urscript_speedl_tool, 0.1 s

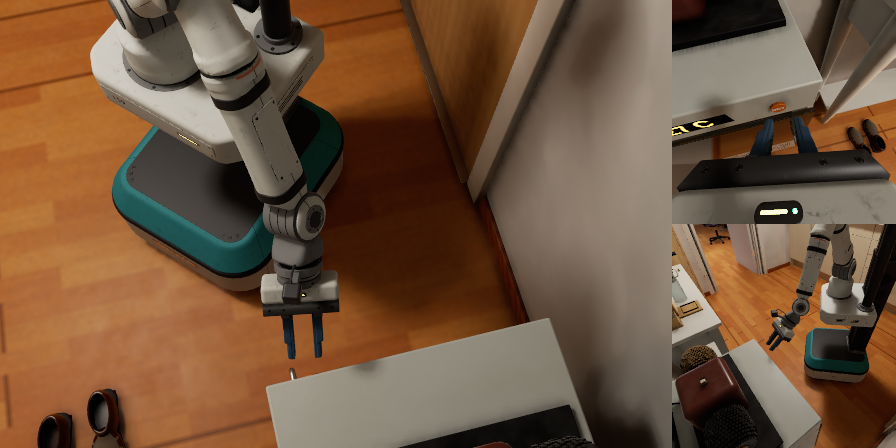R -49 1121 234, 5 71 -70, -100 0 -6, 29. Camera 1899, 0 93 36, 100 0 0

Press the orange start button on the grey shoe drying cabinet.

speedl(in_tool([-0.037, 0.027, -0.174, 0.00, 0.00, 0.00]), a=5)
rq_move(106)
